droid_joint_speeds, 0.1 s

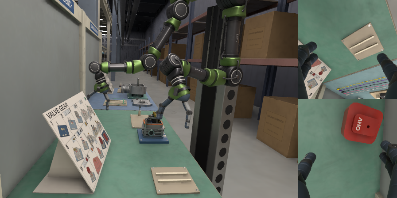R joints 11 22 65 9 -112 12, 579 -300 138, 24 -3 -97, 90 -38 23, 119, tips 0 -69 145, 12 67 147, -12 68 146. L joints -3 -12 115 -38 -110 -65, 396 276 201, 21 4 -98, -49 87 -7, 111, tips 0 65 146, 12 -63 147, -12 -63 147. Torso joints 838. Base. Camera 852 918 437, -46 -87 -19, -89 45 6

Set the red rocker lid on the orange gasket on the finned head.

[-0.16, 0.15, -0.28, -0.72, 0.10, -1.08, 0.05, 0.000, 0.000, 0.000, 0.000, 0.000, 0.000, 0.000, 0.000, 0.000, 0.00, -0.01, 0.01, 0.00, 0.00, 0.00, 0.12, 0.000, 0.000, 0.000, 0.000, 0.000, 0.000, 0.000, 0.000, 0.000, 0.000, 0.000, 0.000, 0.00]
